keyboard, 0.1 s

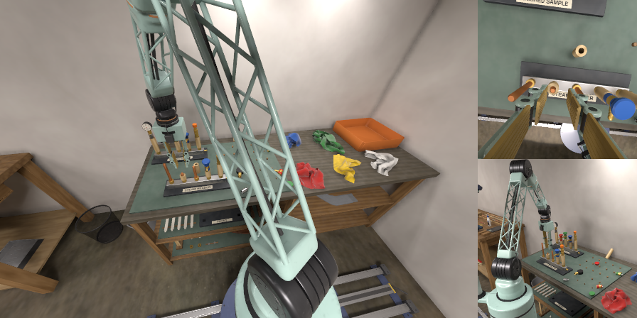R -304 570 616, -1 100 -1, 99 1 15, 42. Base. Head -45 41. Camera 766, 0 66 75, 100 0 0

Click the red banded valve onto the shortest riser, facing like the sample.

> d13 r15 w10 k2 e1 j1
